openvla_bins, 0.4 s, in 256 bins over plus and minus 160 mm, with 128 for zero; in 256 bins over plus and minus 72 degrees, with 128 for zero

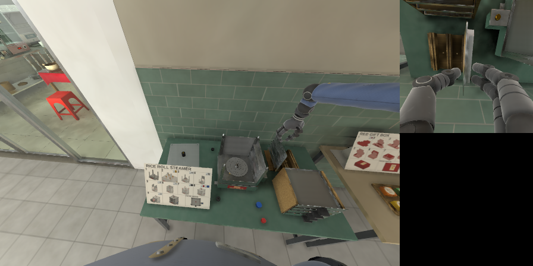R 594 39 939, 0 71 71, -99 -8 7, 24, tips 0 -24 177, 15 22 178, -15 22 178. Base. Camera 977, -1 -70 -72

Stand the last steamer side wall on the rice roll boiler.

130 131 132 128 128 128 40 128 128 128 128 128 128 128 128 128 128 128 128
